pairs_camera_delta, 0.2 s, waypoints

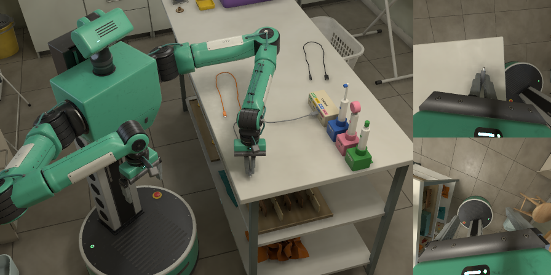R -189 149 1471, 6 73 68, -69 52 -50, 110. L 158 119 1777, 5 87 50, -100 2 6, 9. Base. Camera 1345, -6 -73 -68

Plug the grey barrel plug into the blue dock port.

R: position x=+0 y=+0 z=+0 rotation rx=-0.1 ry=+0.1 rz=+0.0 | L: position x=+13 y=-24 z=-8 rotation rx=-0.5 ry=-6.1 rz=-5.7 grip=-9
